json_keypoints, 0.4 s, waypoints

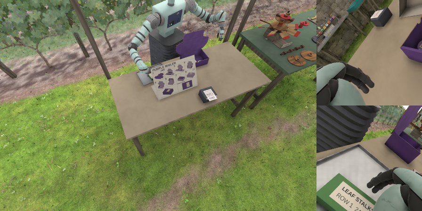R 298 -476 816, -21 3 -98, 13 99 0, 69, tips 13 -2 104, 18 79 106, 3 80 105. L 484 278 974, 0 0 -100, -87 50 0, 40, tips 13 -13 104, 18 -65 105, 3 -65 105. Base. Camera 1211 -1077 1964, -43 31 -85, 63 78 -3
{"right": {"points": [323.2, -479.6, 932.8, 292.4, -520.4, 815.5, 303.9, -432.2, 815.6], "thumb": [12.8, -1.8, 104.5], "index": [18.1, 79.5, 105.5], "middle": [3.4, 79.9, 105.3]}, "left": {"points": [484.2, 278.1, 1094.0, 457.9, 293.2, 974.1, 509.8, 263.6, 973.9], "thumb": [12.5, -13.1, 104.3], "index": [18.1, -65.4, 104.9], "middle": [3.4, -65.5, 105.0]}, "base": [0.0, 0.0, 0.000]}

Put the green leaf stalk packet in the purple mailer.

{"right": {"points": [322.6, -478.9, 915.2, 292.1, -519.8, 797.8, 303.6, -431.6, 797.8], "index": [18.0, 79.7, 105.5], "middle": [3.4, 80.1, 105.3]}, "left": {"points": [483.8, 278.2, 1094.1, 457.4, 293.2, 974.2, 509.7, 263.4, 974.0], "thumb": [12.6, -12.8, 104.3], "middle": [3.5, -65.9, 104.8]}, "base": [0.1, -0.2, 0.001]}
